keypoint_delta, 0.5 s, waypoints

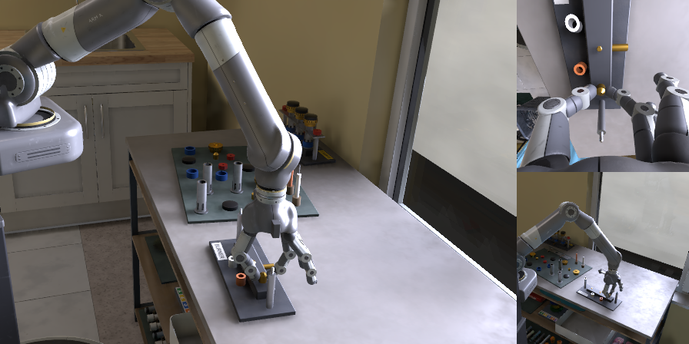R 56 697 1017, 0 100 0, 98 0 20, 12, tips 0 -23 175, 30 95 177, 0 13 178, -30 95 176. Base. Camera 759, 3 42 91, 100 -6 0

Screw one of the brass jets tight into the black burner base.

R494500510512500502488500498t500499500i500500500m500501500r500500500 B501500500
